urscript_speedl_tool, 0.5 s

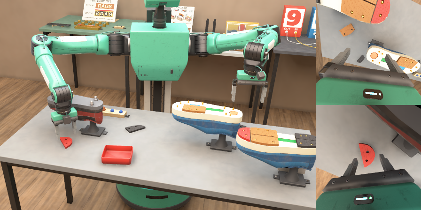R -418 860 1374, 0 100 0, 85 0 53, 68. L 392 617 1290, 1 100 0, -100 0 8, 110. Base. Camera 907, 1 45 89, 100 -2 0

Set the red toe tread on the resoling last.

speedl(in_tool([0.001, 0.002, 0.052, 0.00, 0.00, 0.04]), a=5) # right
rq_move(97) # right
speedl(in_tool([0.000, 0.000, 0.000, 0.00, 0.00, 0.00]), a=5) # left
rq_move(0) # left
set_base([0.000, 0.000, 0.000])
